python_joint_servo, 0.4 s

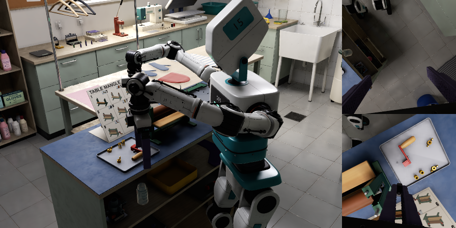R joints 126 51 -112 94 -68 95 -45, 468 -288 217, 2 0 -100, 100 -8 2, 11. L joints 118 33 -96 64 108 -108 33, 537 257 289, 0 0 -100, 0 100 0, 128. Torso joints 397. Base. Camera 693 1234 922, -23 -87 -44, -96 27 -2
right.servo_j([2.198, 0.883, -1.947, 1.649, -1.186, 1.650, -0.779])
right.gripper.move(0.011)
left.servo_j([2.064, 0.580, -1.682, 1.122, 1.882, -1.892, 0.572])
left.gripper.move(0.128)
torso.move(0.397)
base.move(0.000, 0.000, 0.000)

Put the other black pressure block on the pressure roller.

right.servo_j([2.313, 1.029, -1.863, 1.766, -1.133, 1.839, -1.324])
right.gripper.move(0.000)
left.servo_j([2.065, 0.578, -1.682, 1.119, 1.881, -1.893, 0.571])
